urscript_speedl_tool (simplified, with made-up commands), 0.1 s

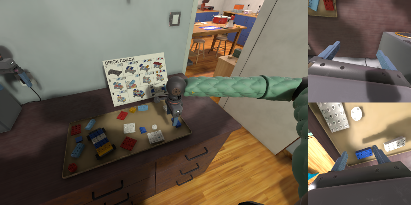R 97 533 473, 0 100 0, -26 0 96, 75. L -655 345 505, 0 100 0, -98 0 -21, 110. Camera 607, 0 66 75, 100 0 0

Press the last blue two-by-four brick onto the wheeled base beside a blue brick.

right: speedl(in_tool([-0.109, 0.015, 0.048, -0.04, -0.01, -0.34]), a=5)
right: rq_move(80)
left: speedl(in_tool([0.002, 0.000, -0.001, 0.00, 0.00, 0.00]), a=5)
left: rq_move(0)
